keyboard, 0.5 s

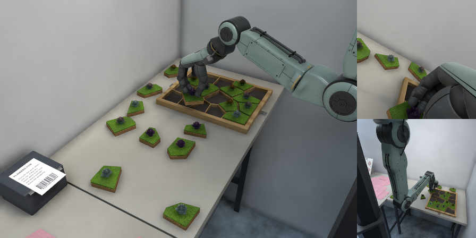R 57 571 939, 0 100 -1, -73 1 68, 26, tips 20 33 149, 31 78 150, 8 78 150, -14 51 70. Base. Camera 671, 1 59 80, 100 -2 0

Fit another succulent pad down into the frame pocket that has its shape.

> a46 w60 e33 x15
